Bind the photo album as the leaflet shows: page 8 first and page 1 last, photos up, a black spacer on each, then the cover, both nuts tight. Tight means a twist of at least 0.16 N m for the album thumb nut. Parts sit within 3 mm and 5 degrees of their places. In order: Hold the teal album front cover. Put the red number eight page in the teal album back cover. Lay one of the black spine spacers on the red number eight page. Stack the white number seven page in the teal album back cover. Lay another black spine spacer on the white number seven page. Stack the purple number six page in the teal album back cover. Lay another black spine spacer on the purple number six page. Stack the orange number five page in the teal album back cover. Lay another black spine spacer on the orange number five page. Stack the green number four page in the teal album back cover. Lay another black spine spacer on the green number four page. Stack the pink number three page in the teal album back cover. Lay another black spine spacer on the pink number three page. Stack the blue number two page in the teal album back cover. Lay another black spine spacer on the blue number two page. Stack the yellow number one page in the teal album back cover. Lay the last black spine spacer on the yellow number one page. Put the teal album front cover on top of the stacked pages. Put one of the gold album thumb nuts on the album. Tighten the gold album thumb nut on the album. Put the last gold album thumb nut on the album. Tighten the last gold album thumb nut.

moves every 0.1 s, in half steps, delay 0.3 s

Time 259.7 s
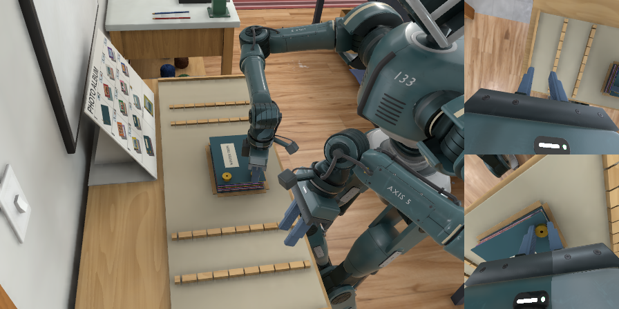C544 R526708445500600501469501405023e523648519 L536664364466592480482514597031e613626329

R500500500498612502500
R500500500498612502500
R500500500498610502500
R500500500500612502500
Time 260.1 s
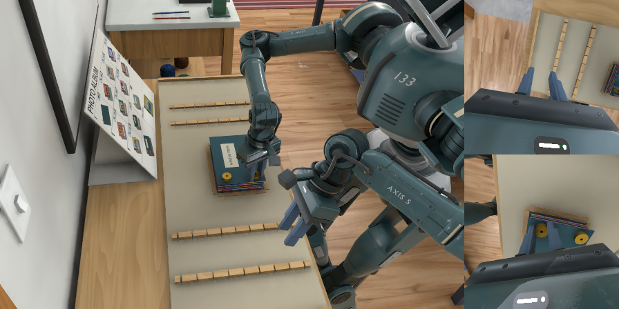C544 R526708445500600501408500462023e524652519 L536664364466592480482514597031e613626329

R500500500500610502500
R500500500500606502500
R500500500500584500500
R500500500498564500500
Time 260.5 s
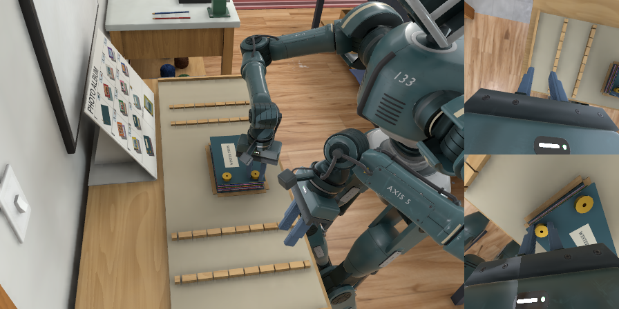C544 R526708445500600500410500544023e525656519 L536664364466592480482514597031e613626329

R500500500500552502500
R500500500500546502500
R500500500500542500500
R500500500500542500500
